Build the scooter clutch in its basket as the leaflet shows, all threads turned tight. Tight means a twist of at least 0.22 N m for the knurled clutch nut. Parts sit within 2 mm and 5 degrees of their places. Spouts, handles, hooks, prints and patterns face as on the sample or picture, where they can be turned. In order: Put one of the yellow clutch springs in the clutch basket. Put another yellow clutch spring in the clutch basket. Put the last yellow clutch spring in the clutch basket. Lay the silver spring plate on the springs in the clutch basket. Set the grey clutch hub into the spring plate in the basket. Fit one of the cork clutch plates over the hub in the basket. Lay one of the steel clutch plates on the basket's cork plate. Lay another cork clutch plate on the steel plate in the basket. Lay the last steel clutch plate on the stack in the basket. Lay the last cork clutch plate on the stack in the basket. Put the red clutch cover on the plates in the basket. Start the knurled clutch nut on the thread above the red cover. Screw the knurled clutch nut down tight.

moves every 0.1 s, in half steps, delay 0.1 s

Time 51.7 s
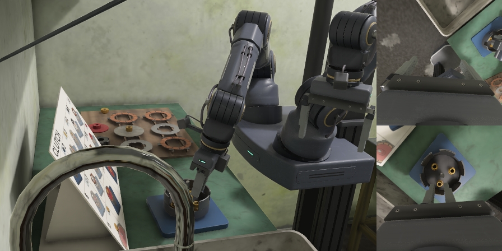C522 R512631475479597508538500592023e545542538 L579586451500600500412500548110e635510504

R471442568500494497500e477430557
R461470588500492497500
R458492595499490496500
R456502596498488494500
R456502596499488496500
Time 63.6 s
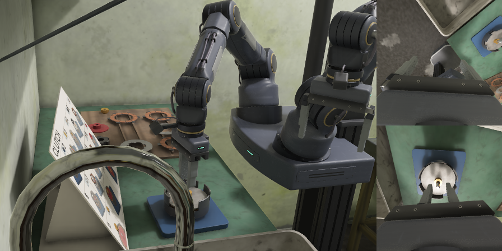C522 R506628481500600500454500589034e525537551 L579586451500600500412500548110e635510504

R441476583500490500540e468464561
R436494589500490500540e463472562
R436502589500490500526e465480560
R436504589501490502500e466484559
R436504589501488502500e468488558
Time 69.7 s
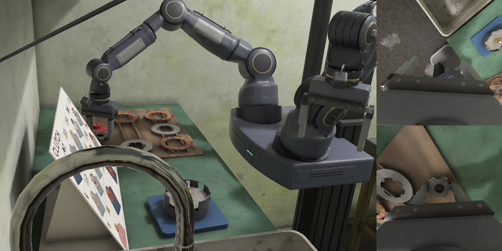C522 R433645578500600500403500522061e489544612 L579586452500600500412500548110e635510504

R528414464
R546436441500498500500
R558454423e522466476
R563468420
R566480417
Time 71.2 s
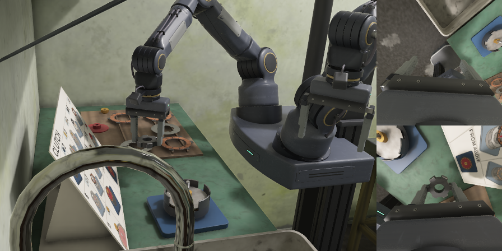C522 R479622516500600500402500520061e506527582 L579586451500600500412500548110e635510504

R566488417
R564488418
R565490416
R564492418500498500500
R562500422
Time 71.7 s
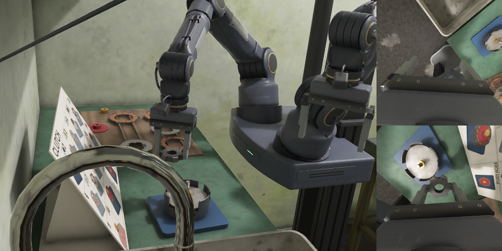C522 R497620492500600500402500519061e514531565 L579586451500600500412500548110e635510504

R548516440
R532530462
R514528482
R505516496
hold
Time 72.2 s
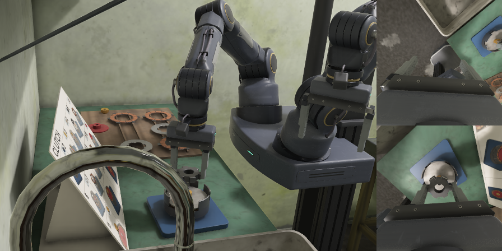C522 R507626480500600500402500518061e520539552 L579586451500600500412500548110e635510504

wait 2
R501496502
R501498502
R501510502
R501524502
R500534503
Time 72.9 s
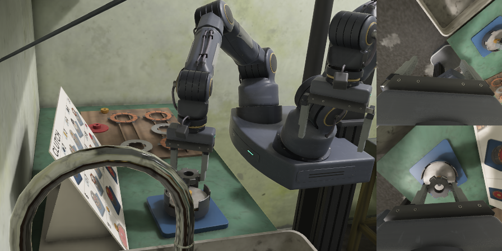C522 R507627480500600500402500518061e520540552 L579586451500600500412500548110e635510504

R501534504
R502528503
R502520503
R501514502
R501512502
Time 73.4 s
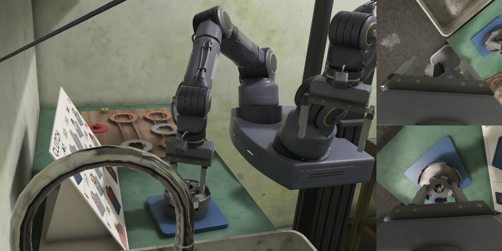C522 R507636480500600500402500518061e519543550 L579586451500600500412500548110e635510504

R501512502
R501510502
R501504502
hold
hold
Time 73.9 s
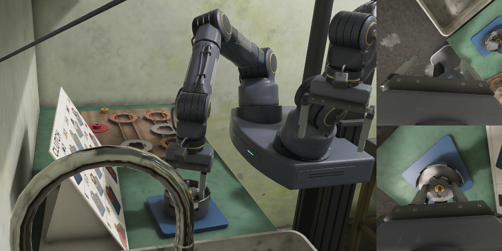C522 R507640480500600500402500518061e519545549 L579586451500600500412500548110e635510504

R500500503500500500510
R500500503500500500509
hold
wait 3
R502488503
R504468502e498488511
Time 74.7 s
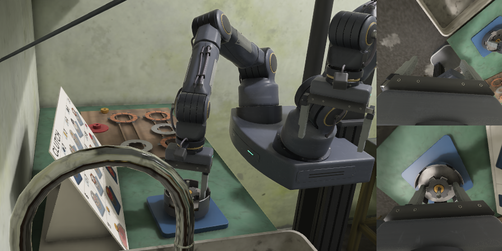C522 R506640480500600500402500518070e518545549 L579587451500600500412500548110e634510504

R504444505
R501422512
R500422534500504500469
R501450569500510500500
R501474596500516500500
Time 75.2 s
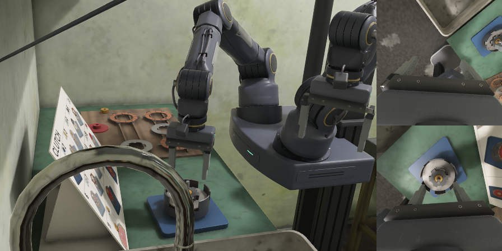C522 R507625483500600500402500519070e519537555 L579586451500600500412500548110e635510504

R500492604500518500500
R501502606500520500500
R503506602500518500500
R501506603502518499500
R500506604502518499500
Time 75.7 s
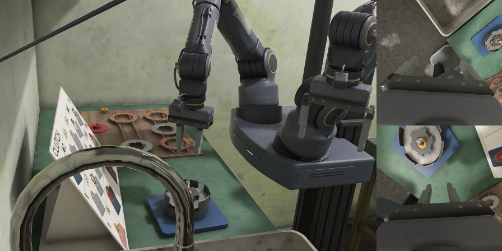C522 R506622510499600499407500536039e518521575 L579586452500600500412500548110e634510504

R501506603500518500500
R501506603500518500500
R500504604502518499500
R501504603502518499500
R500508602500518500500
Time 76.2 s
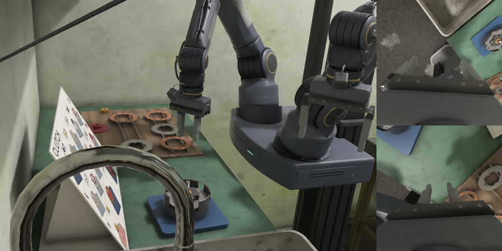C522 R506624539500600500414500551039e521512594 L579586452500600500412500548110e634510504

R500512604500520500500
R501518603500518500500
R501528596500516500500
R500540574502514499500
R500552540
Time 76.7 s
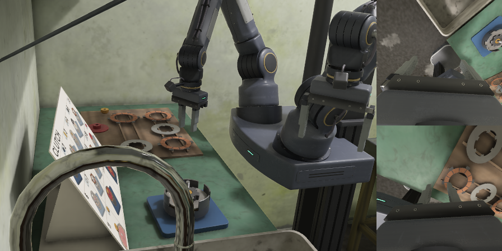C522 R506629566500600499425501566039e525507609 L579586452500600500412500548110e634510504

R501546514
R501530504501500502500
R501512502
hold
hold
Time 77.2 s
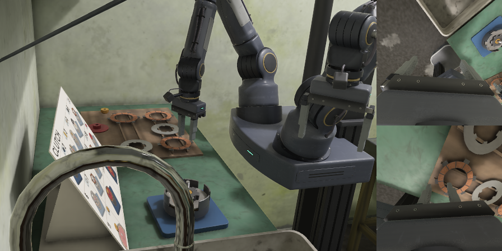C522 R506639572500600500427500568039e520511605 L579586452500600500412500548110e634510504

hold
R501514502
R501530502
R501536502
R500534503
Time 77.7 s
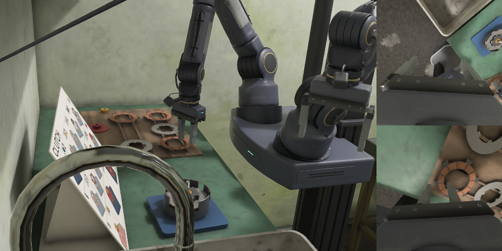C522 R506643572500600500427500568039e518512602 L579586452500600500412500548110e634510504

R500526500
R500516500
hold
hold
hold
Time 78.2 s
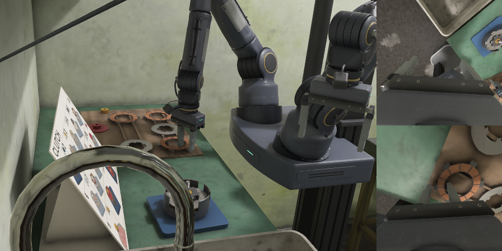C522 R506649572500600500427500568039e514516595 L579586452500600500412500548110e634510504

R501500502500500500461
hold
hold
R501498502
hold
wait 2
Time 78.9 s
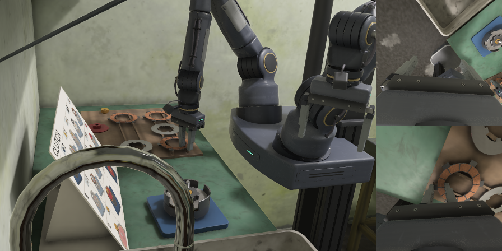C522 R506649572500600500427500568027e514516596 L579586452500600500412500548110e634510504

hold
R501482502
R502462499
R503438490499498498500
R505420479499494498500
R507422452498490497500
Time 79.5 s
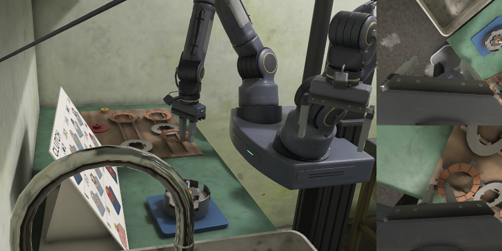C522 R506638570501600500426501567027e519512603 L579586452500600500412500548110e634510504

R510438426496486495500
R513456409496482495500
R512470405496482495500
R512478402496482495500
R514482401495482496500e476520451
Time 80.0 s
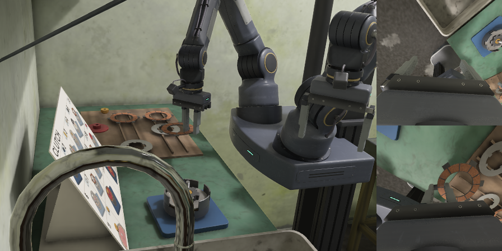C522 R509625548505600498417506555027e522509603 L579586452500600500412500548110e634510504

R514484401495484496500
R512484402496484495500
R514484401496482495500
R514484401496482495500
R514484403496484495500
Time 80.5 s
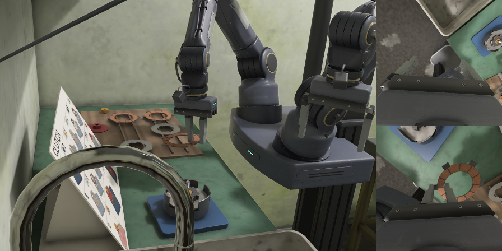C522 R513621520510599496409511540027e517516587 L579586451500600500412500548110e634510504

R515484402496484495500
R514484401496482495500
R512486402496482495500
R512490402496484495500
R515496405496484495500
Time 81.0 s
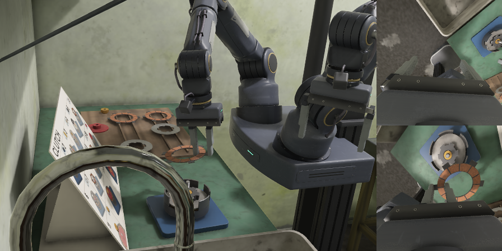C522 R516617492516599496405517525027e515527568 L579586451500600500412500548110e634510504

R511514430498490497500
R505528456499496498500
R501526482
R500516497
R501504502
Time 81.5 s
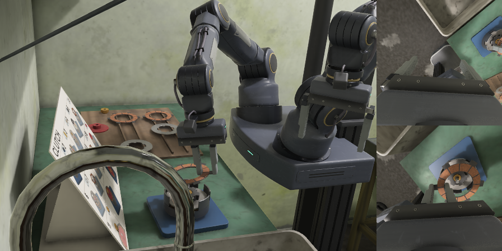C522 R518622478519598497404520518027e517540554 L579586451500600500412500548110e635510504

hold
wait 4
R501498504
hold
hold
hold
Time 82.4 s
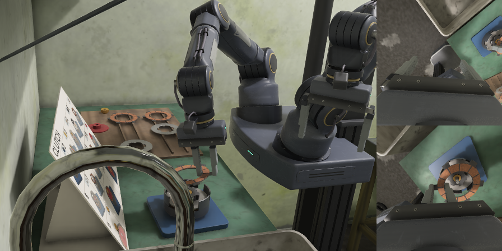C522 R518623478519598496404520518027e517540554 L579586451500600500412500548110e635510504

R500510503
R500524503
R501530502
R502530503
R501530504
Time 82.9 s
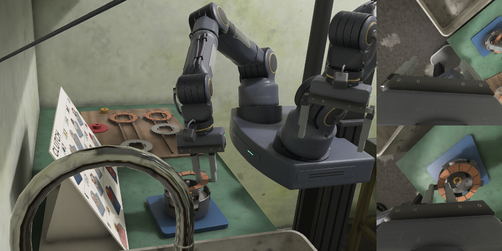C522 R518628478519598496404520518027e516542553 L579586451500600500412500548110e635510504

R500530503
R501524502
R501516502
R501506502
hold
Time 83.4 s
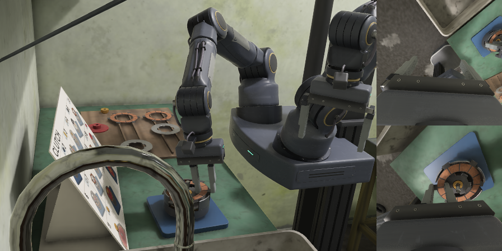C522 R518635478519598496404520518027e515545551 L579586451500600500412500548110e635510504

hold
R500498503500500500510
R501498504500500500507
hold
R501498502
R501496502
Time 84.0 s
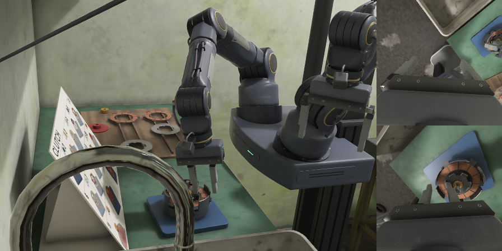C522 R518635478520598496404520518037e515545551 L579586451500600500412500548110e635510504

R501478502
R499454506
R491438524500504503500
R477438549500510503503
R462458573501518502500
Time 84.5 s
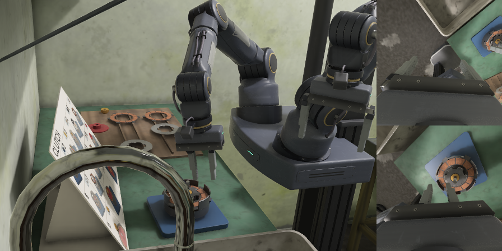C522 R516625481518598496404518520034e516540555 L579587451500600500412500548110e635510504

R453482589502526503500
R448498598502530506500e481458576
R449504597502530506500
R449504597504530505500
R448504598504530505500
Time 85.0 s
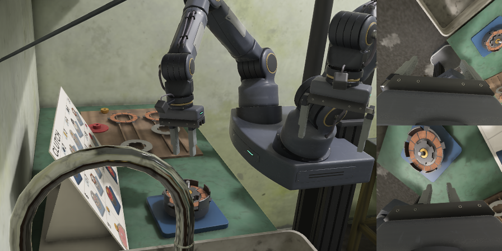C522 R503622506512599493412514544037e511527575 L579586452500600500412500548110e635510504

R448504595502530503500
R448504595502530503500
R448504598504530505500
R449504599505530504500
R449504599505530504500
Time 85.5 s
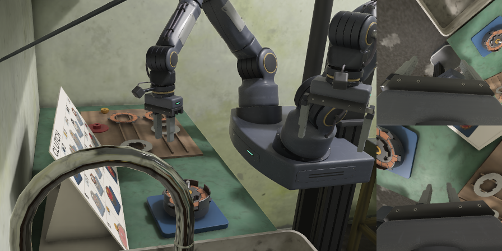C522 R488624532507600493428510568037e511519592 L579586451500600500412500548110e634510504

R449506597505530504500
R449504597505530504500
R449504599505532504500
R448506598505530504500
R451512595505530504500
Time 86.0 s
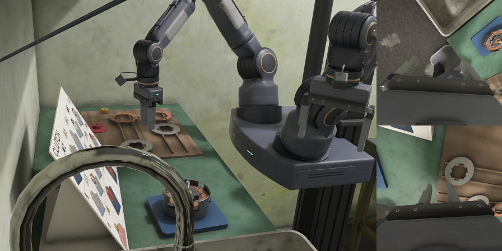C522 R473625559502600496451504587037e512516605 L579586452500600500412500548110e634510504

R451520595505530504500
R455530587506526501500
R469546560503516500500
R485556531501506502500
R497542512
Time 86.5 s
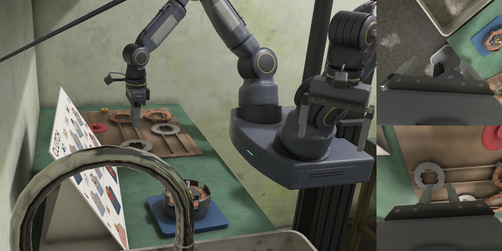C522 R462634579500600499470501595037e508519611 L579586452500600500412500548110e635510504

R500520503
R502506499
hold
hold
hold
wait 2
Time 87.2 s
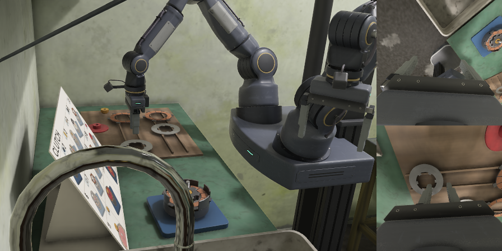C522 R462639580500600500470500595037e505522610 L579586452500600500412500548110e635510504

R502498499
hold
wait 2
R501516502
R501532502
R501538502
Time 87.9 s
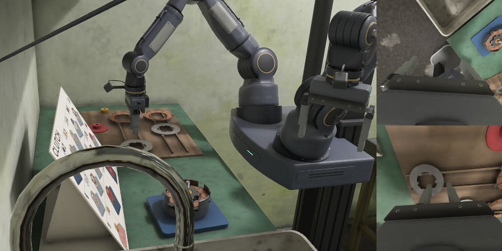C522 R462640580500600500470500595037e505523609 L579586452500600500412500548110e634510504

R501534502
R502524503
R501516502
R501506502
hold
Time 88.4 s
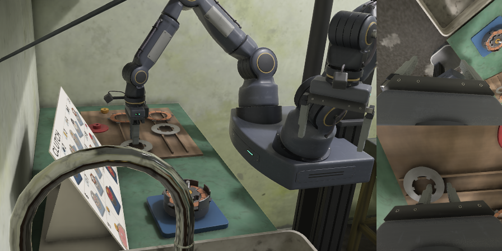C522 R462649580500600500470500595037e501527607 L579586452500600500412500548110e635510504

R503498500500500500463
hold
hold
R501500502
hold
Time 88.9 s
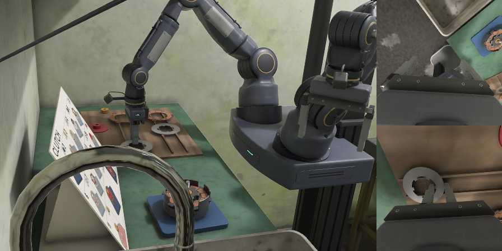C522 R462649580500600500470500595026e500527607 L579586452500600500412500548110e635510504

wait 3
R501482502
R503460500
R507432490500498500500
R513416473500494500500
R523422446501488502500
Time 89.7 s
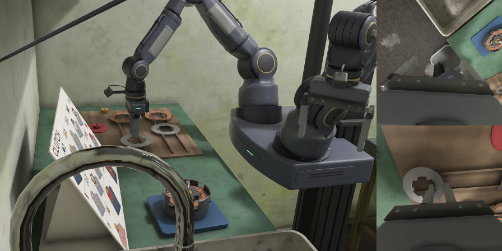C522 R462641579500600500470500595025e505523608 L579586452500600500412500548110e635510504

R532442425501486502500
R537460411503484500500e515488467
R539472404502482499500
R539482404500482500500
R541486403500484500500
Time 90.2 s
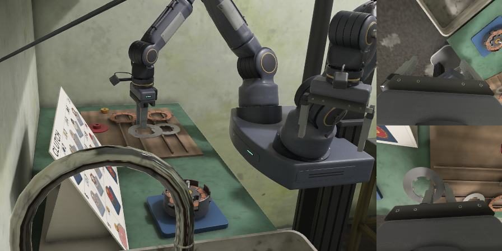C522 R470626558499600502457498590025e511517601 L579586452500600500412500548110e634510504

R542486402501484502500
R542486402501482502500
R541488403500482500500
R539488404500484500500
R539486404501484502500
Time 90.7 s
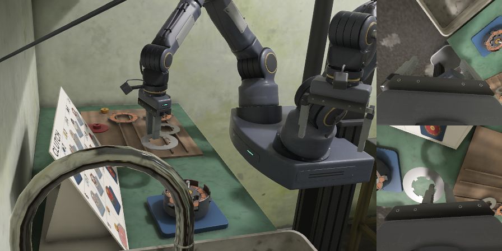C522 R481623531498600503443496582025e514519585 L579586451500600500412500548110e634510504

R541486403500482503500
R541488403500482503500
R541488403500482500500
R539492404500484500500
R537498408500484503500
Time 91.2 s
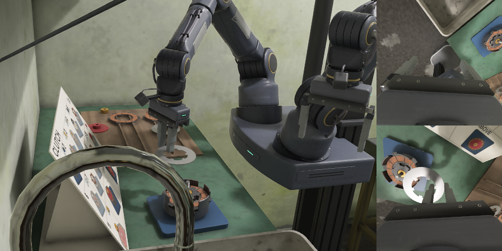C522 R492620503496600504430495571025e518526567 L579586451500600500412500548110e635510504

R530516429500488503500
R521530455500494500500
R510528480
R504516495
hold
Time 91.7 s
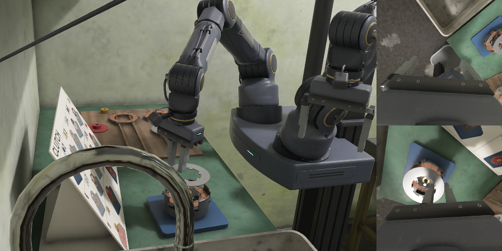C522 R499625486495600505424493565025e521536554 L579586451500600500412500548110e635510504

R501500504
hold
hold
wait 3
R501498504
hold
